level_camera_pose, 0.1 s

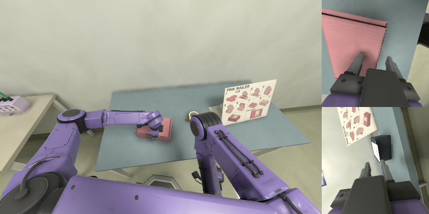R 282 640 149, 31 24 92, -7 97 -23, 31. L -31 662 296, 1 100 6, -16 6 -99, 66. Base. Camera 750, 0 79 62, 100 0 0
R571660287531524592493597477031 L492665324501600506484506401066 B500500500

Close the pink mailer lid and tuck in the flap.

L492666324501600504484504401066
